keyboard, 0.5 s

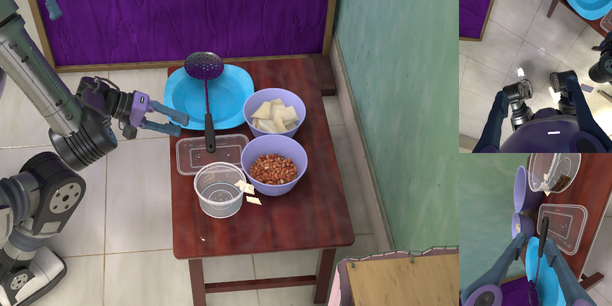R -136 1170 1053, 90 44 -2, -44 89 10, 32. L -444 957 1235, 0 100 0, 76 0 -65, 100. Camera 1271, -1 77 64, 100 2 0

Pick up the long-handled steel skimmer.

R> d18 f38 w9 k4 q6 l13 x5
